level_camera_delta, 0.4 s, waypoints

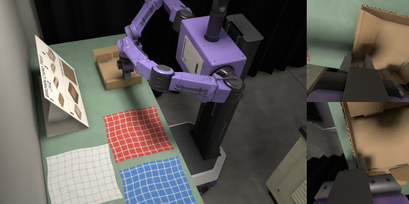R -44 1162 1312, 0 100 0, -93 0 -36, 6. L -70 1130 1152, 0 100 0, -37 0 93, 37. Base. Camera 1185, 5 75 66, 100 -7 0

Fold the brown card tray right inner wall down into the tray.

R500502500500500500494 L502517494500500500492 B500500500
